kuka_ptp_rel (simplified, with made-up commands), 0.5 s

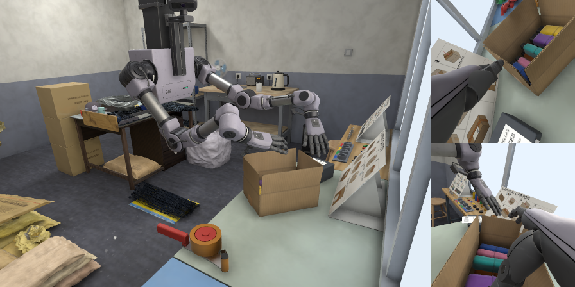R joints 32 -7 93 39 -90 -14, 597 -61 238, -10 48 -87, 79 57 22, 96, tips 15 -37 107, 29 132 104, 5 133 105, -19 133 102, -44 123 85. L joints 58 2 43 24 -85 -54, 693 226 182, -9 11 -99, -58 80 14, 29, tips 55 -104 74, 30 -143 97, 5 -153 102, -20 -147 95, -44 -122 85. Torso joints 436. Base. Camera 1030 -959 646, -56 75 -35, 81 59 -3

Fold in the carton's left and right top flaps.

R: PTP_REL {A1 -0.31, A2 -2.05, A3 -9.68, A4 -1.35, A5 10.37, A6 -7.86}
L: PTP_REL {A1 -4.84, A2 -4.33, A3 8.48, A4 -7.11, A5 -4.80, A6 3.97}
L: GRIP(28.8)
